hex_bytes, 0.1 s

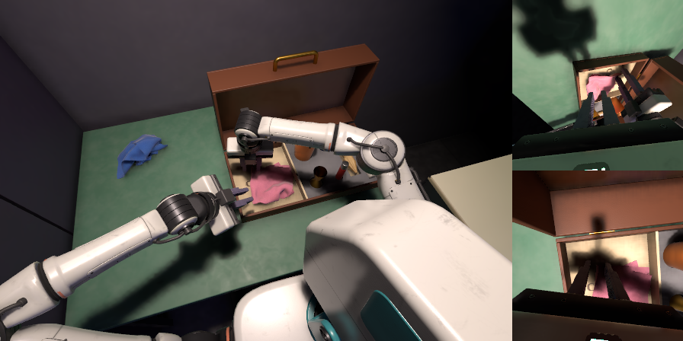R -20 736 471, 0 98 17, 100 0 1, 35. L -33 645 318, 46 73 51, -47 -29 84, 18. Base. Camera 1584, 0 85 53, 100 1 0

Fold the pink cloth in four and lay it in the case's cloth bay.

7FE80080A800800800CEF800800800800800800DCD800800800
